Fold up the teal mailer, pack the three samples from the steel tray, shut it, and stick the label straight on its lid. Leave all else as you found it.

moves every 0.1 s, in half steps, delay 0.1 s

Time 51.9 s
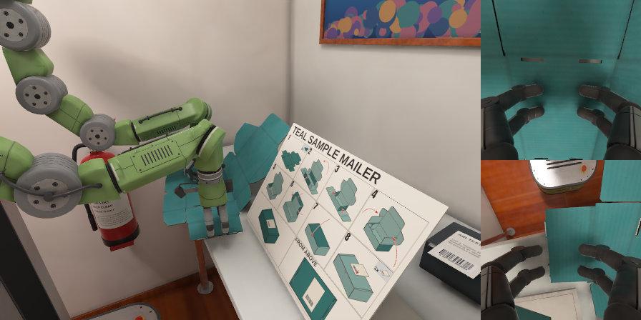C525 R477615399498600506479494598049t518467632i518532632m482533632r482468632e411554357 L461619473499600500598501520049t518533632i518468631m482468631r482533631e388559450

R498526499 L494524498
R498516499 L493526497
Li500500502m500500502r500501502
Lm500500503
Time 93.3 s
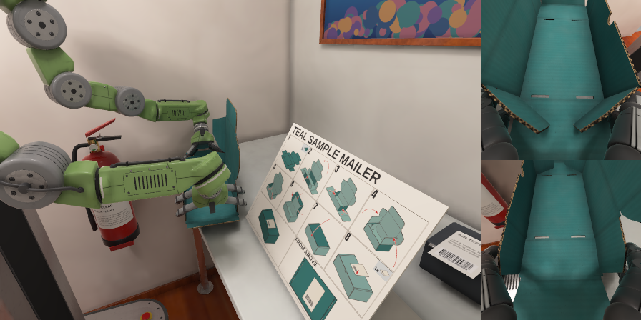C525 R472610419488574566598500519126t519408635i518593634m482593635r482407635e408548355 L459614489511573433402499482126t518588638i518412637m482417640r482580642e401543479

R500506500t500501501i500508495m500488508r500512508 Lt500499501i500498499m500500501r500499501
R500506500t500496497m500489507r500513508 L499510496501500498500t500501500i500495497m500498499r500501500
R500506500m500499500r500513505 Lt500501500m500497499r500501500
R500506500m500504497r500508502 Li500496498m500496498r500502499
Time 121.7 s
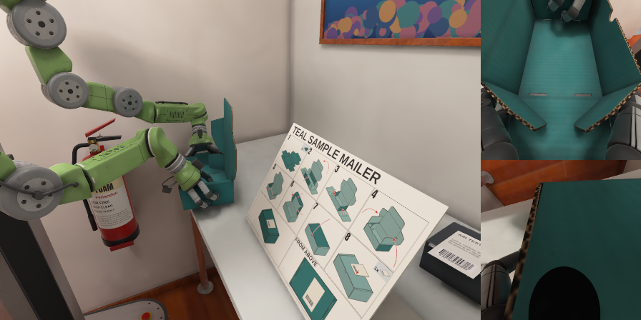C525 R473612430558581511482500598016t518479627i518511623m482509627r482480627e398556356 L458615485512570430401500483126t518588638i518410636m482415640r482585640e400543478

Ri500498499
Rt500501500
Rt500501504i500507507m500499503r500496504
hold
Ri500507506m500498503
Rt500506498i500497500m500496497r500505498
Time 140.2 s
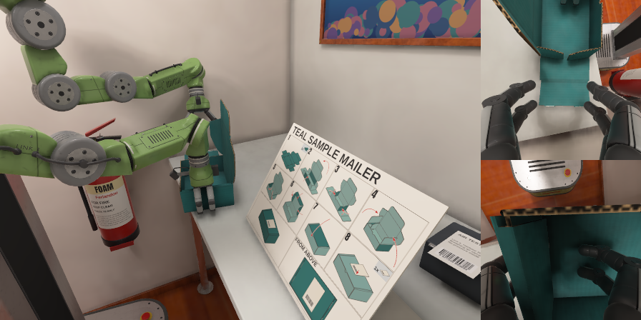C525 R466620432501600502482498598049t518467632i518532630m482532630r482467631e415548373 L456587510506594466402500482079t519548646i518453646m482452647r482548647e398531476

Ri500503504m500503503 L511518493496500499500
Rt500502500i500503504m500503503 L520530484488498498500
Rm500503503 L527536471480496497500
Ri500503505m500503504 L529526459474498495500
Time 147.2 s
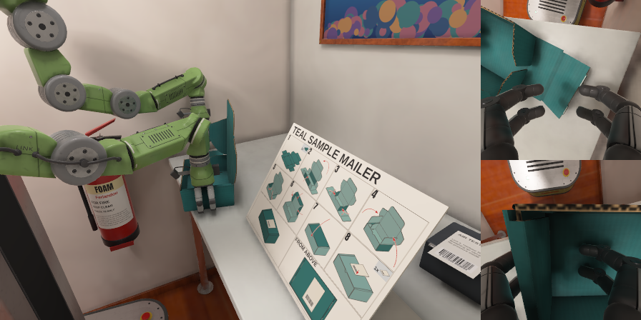C525 R466619432500600503483497598050t518467632i518533631m482533632r482467632e415548373 L454598515503597475450523584049t519533632i518468632m482468632r482532632e399544476

L503510503503534491500
L501510503503530491500
L501508504504528493500
L501506503504520495500
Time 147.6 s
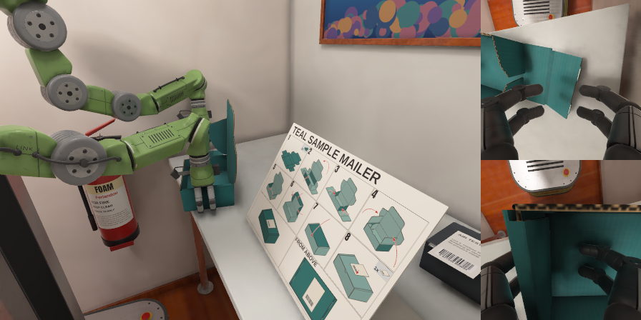C525 R466619432500600503483497598050t518467631i518533631m482533632r482467632e415548373 L455601516504597476474524594050t519533632i518467632m482467632r482532632e399547477

L502504501501512496500
Rr500503499 L499512497501506498500
L499522496
L500544494498500499500
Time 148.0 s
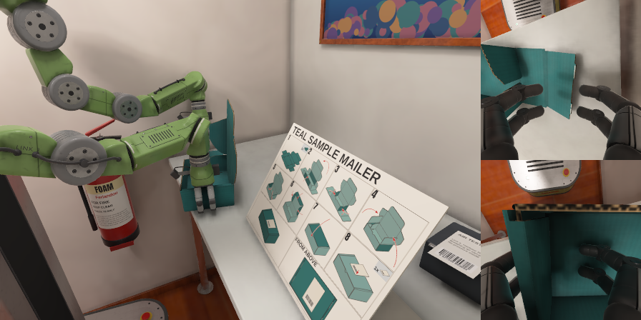C525 R466619432500600503483497598050t518467631i518533631m482533632r482467632e415548373 L455603517504597477486523596050t519533632i518467632m482467632r482533632e399548477

Rm500498501 L501562492
L501558477498500499500
L505542461
L505522449498500499500
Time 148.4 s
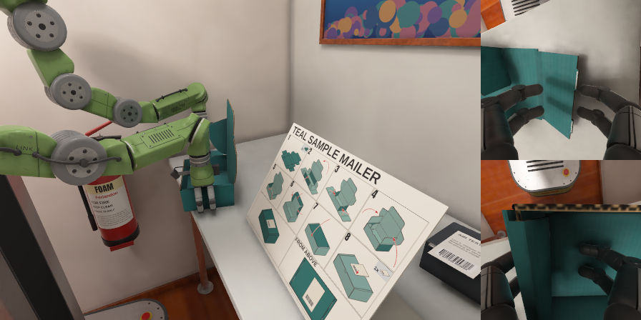C525 R466619432500600503483497598050t518467631i518533631m482533632r482467632e415548373 L455614514504597475486525596050t519533632i518467632m482467632r482533632e398552476

L505506442
L505484449
L503470459498498499500
L505458468494498498500
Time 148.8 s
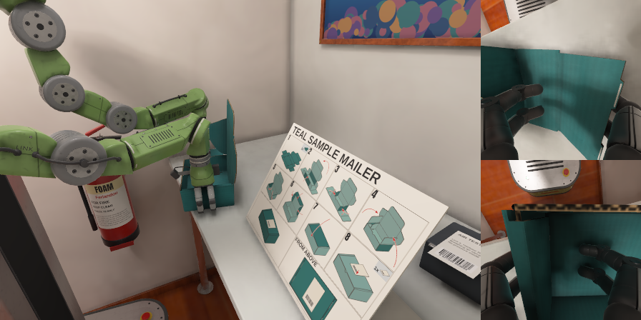C525 R466619432500600503483497598050t518467631i518533631m482533632r482467632e415548373 L457616504504597475486525596050t519533632i518467632m482467632r482533632e396555469

L505452468490500499500
Rt500501501i500500503r500504499 L505450468488502498500
L506452464490500499500t500498499
L506458458489500501500t500497499r500498499
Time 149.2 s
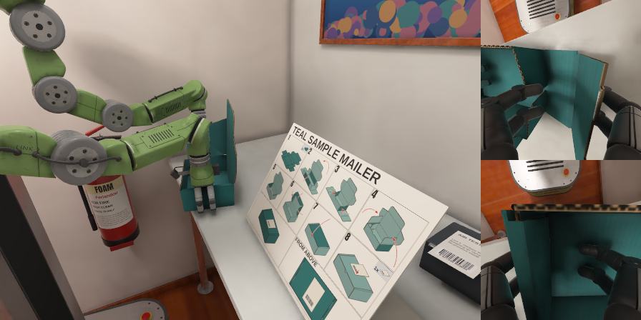C525 R466619432500600503483497598050t518467632i518533631m482533632r482467632e415548373 L457606497506595470486531594051t519534632i518467632m482467632r482534632e394552467

L508464452489500501500
L508472452490500499500r500498500
Rt500500499 L508478452490500499500
Ri500501503 L506484458490500499500r500500501
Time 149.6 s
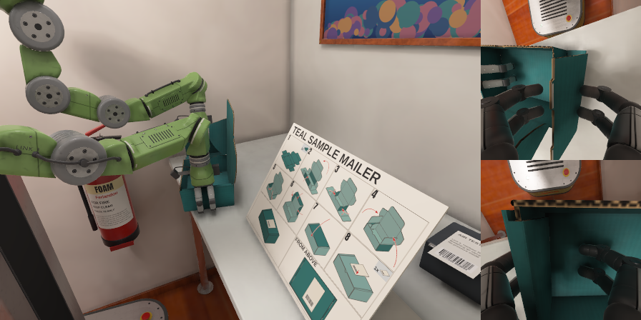C525 R466619432500600503483497598049t518467632i518533631m482533632r482467632e415548373 L459597488506593464486536592050t519533631i518467632m482467632r482532631e394548465

L505490461492500499500r500501500
L504494463492500499500t499499501
L506498464492500499500
L505500468492500499500
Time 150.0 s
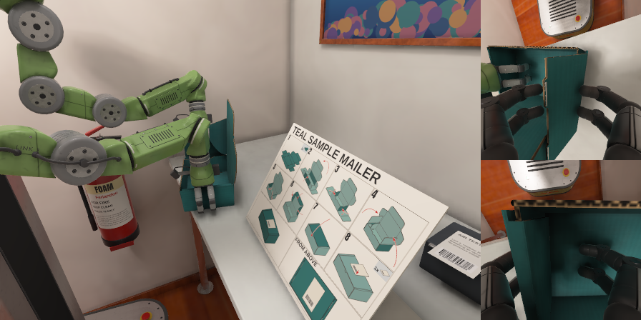C525 R466619432500600503483497598050t518467632i518533631m482533632r482467632e415548373 L460594480507591459486541590049t518532631i518467632m482467632r482533632e393546463

L503500472492500499500t500498501
Rt500501500 L503502478t500496501r500499500
Rm500499501r500506499 Lr500497500
Rt500502500i500503504m500500501 Lt500493501r500496500
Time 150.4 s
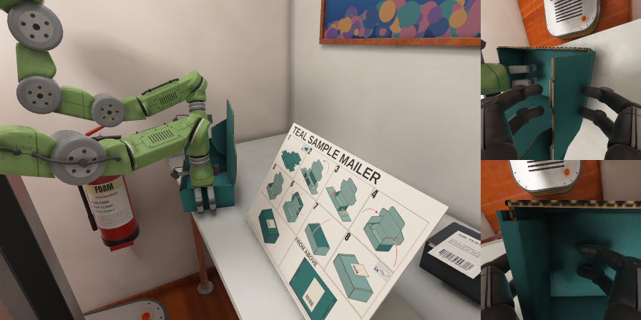C525 R466619432501600503483497598049t518466632i518531631m482531631r482465632e415548373 L460593476507590456487544589053t518536632i518467632m482467632r482536632e392546462

Rr500507499
Rt500503499i500504504 Lt501492500r500495499
Rm500501501 Lt501491500r500495499
Ri500505504r500508499 Lr500494499
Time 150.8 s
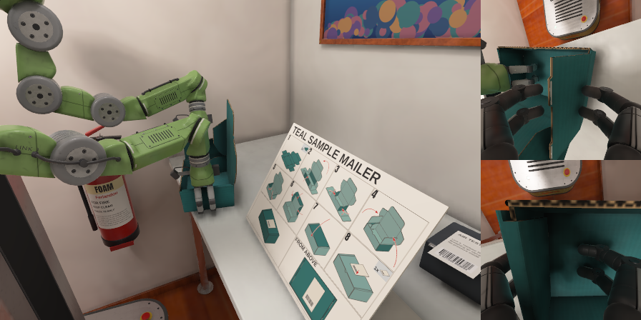C525 R466619432501600503483497598049t518466632i518531631m482532631r482466632e415548373 L460593476507590456487544589053t518536632i518467632m482467632r482535632e392546462

L501506492t500490499
L499502502
Rt500503500m500501502r500508499 L495496521498498499500t500490498r500495499
Ri500505505 L492486550503498499500r500497499
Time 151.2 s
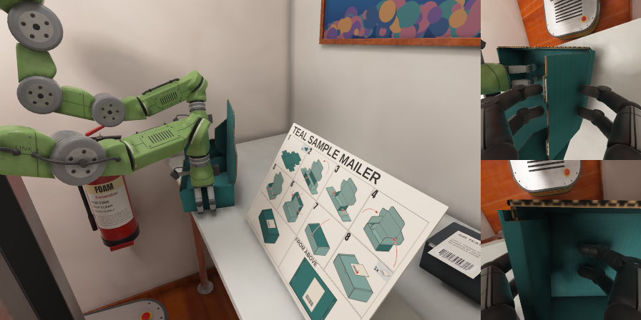C525 R466619432500600503483497598049t518467631i518532631m482533631r482467632e415548373 L460593477507589456487545589050t519533633i518467632m482467632r482532632e393546462

L486476573506500500500r500502500
L483468589508500501500t500500499
L478468596512500502500t500502500r500503501
Rm500499501 L476476597518500504500t500506501
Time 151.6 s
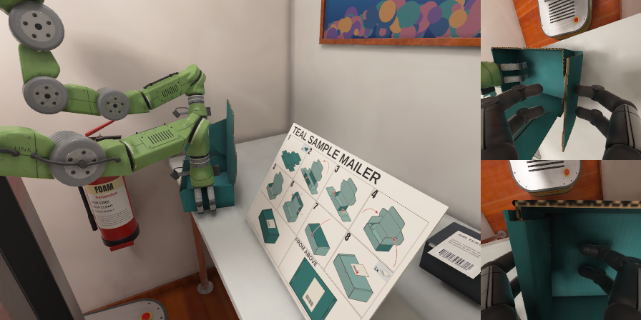C525 R466619431500600503483497598049t518468632i518533631m482534632r482468632e415548373 L458589491507591459487542590042t519525631i518467632m482467632r482531631e395541468

Rt500501499 L474488597526500505500t500506501
Rr500506498 L474502588530500506500t500505501r500501500
L477508575528500505500
Rt500501499 L485508552520500503500
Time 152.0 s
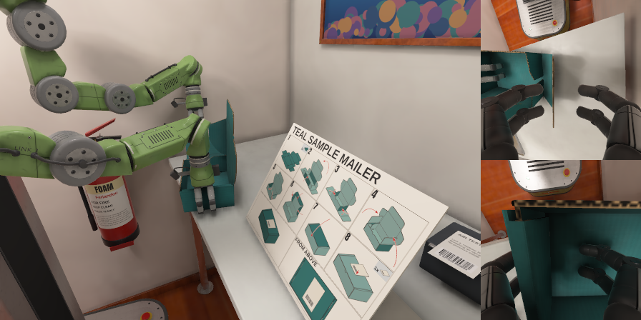C525 R466619432500600503483497598049t518468632i518533631m482533632r482468632e415548373 L452586512504596474486527595048t519531632i518467632m482467632r482532632e397540475

L490506530514500503500
L496502511
Rt500501500
hold
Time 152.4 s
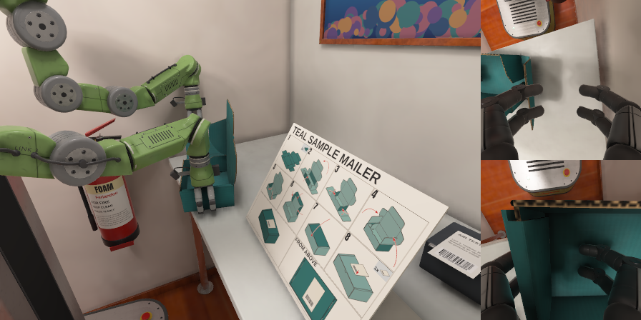C525 R466619432500600503483497598049t518468631i518533631m482533632r482467632e415548373 L450587520502599484486517598049t519532632i518467632m482467632r482533632e397542476

Rm500499501 Le492464491
Rr500506498
hold
Rt500501500i500505504 L497506501
L497516503503498499500
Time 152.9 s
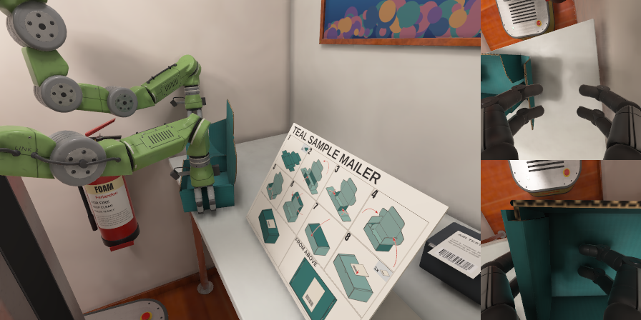C525 R466619432500600503483497598049t518467632i518533631m482533632r482467632e415548373 L450587520502599484486516598049t519532632i518467632m482467632r482533632e397542476

L497528497e494512494
L498540480492500499500
L503540461482500498500
Ri500506504 L508524446474500495500
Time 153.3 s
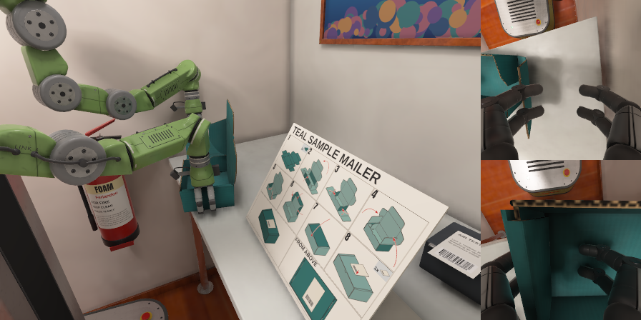C525 R466619432500600503483497598049t518467632i518533631m482533631r482467631e415548373 L450593518503598483485518597049t519532632i518467632m482467632r482533632e396545475

L510510434468500494500
Rt500501500 L509504431464500494500
L509504431464500494500
Rt500501501 L510504432464500494500
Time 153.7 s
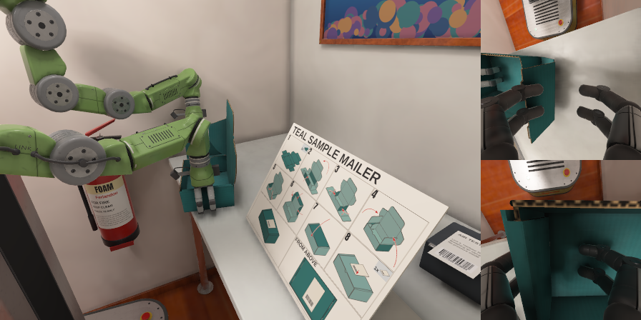C525 R466619432500600503483497598049t518467632i518533631m482533631r482467631e415548373 L452596505506592461486539591049t519532632i518467631m482467632r482533632e395543474

L510508432464500494500
L509516436464500494500
L508524437470500496500
L509534436484500499500
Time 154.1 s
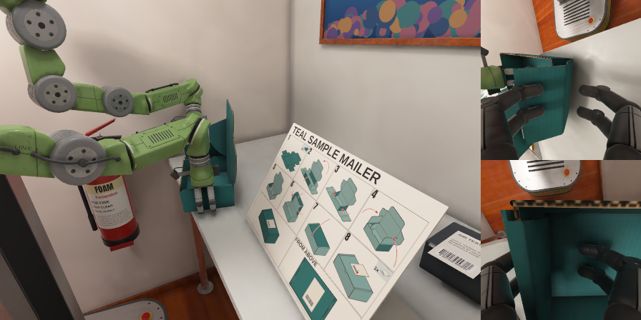C525 R466619432500600503483497598049t518467633i518533631m482533631r482467631e415548373 L454597490510578438489563577048t519532632i518468631m482468631r482533632e395541473

L509532442501498498500
L506520464518494496500
Rt501500500i500506505 L505510485530492493500i500501501
Rt501500500 L504504493535492491500
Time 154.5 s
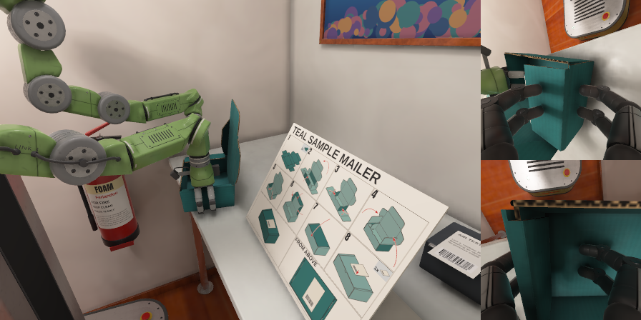C525 R466619432500600503483497598049t518467633i518533631m482533631r482467631e415548373 L456603479512577437488564576050t519532632i518467631m482467631r482533632e392546467

Rt500500499 L506504496535490489500
Rt499500500i500507505 L508504496534490486500
L510504497533490484500
Rr500506499 L511504499532490481500
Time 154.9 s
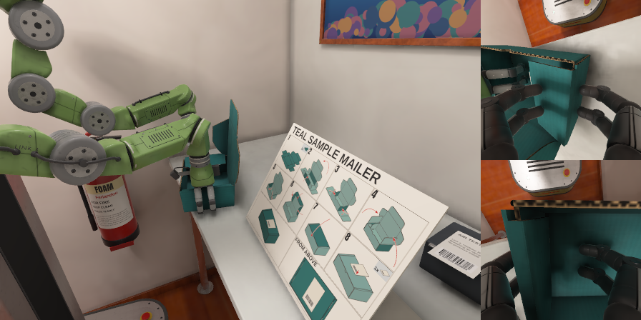C525 R466619432500600503483497598050t519467632i518533631m482533631r482467631e415548373 L457604478522588459487545589050t519532632i518467632m482467632r482533632e383552457

L511504499532492479500
L513504500532492479500i500501500
L513504500530492479500
L515504501529494476500i500502500
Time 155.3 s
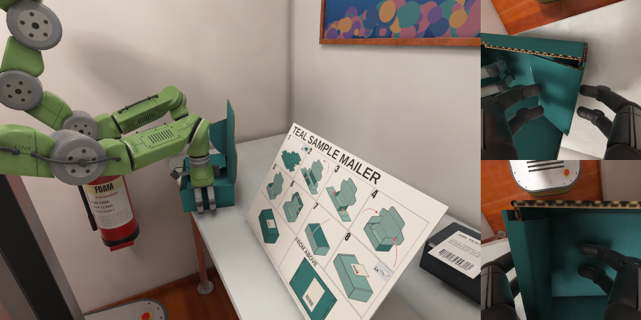C525 R466619432500600503483497598050t518467632i518533631m482533632r482467632e415548373 L460605479537591482486525596050t519533632i518466632m482467632r482533632e373556449

L517506499529496476500
L515506499527496477500
L513504500522498478500
Rt501500500 L510504501516498484500
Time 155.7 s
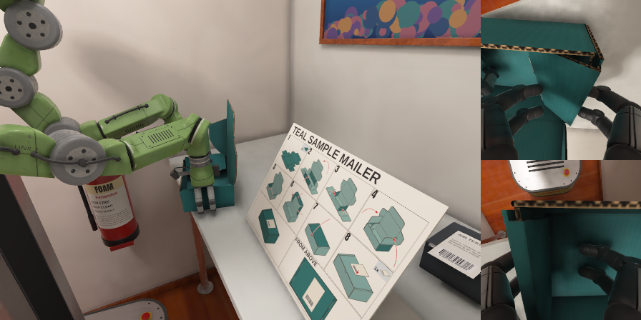C525 R466619432500600503483497598050t518467632i518533631m482533632r482467632e415548373 L464605479552585502485507599050t519533632i518467632m482467632r482533632e363559444

Rr500506499 L506504500510498491500t499500499
hold
hold
Lt500499500
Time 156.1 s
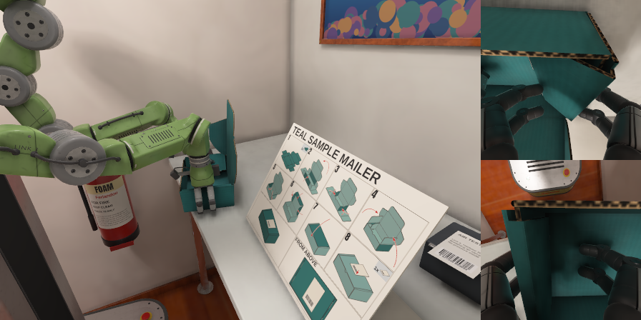C525 R466619432500600503483497598050t519467632i518533631m482533632r482467632e415548373 L465605479558581509485500599050t518533631i518468632m482467632r482533632e359560442

Rt499501499m500498501
L501502503r500499500
L501502504
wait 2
L501508503t500499499i500500499m500502499r500498499
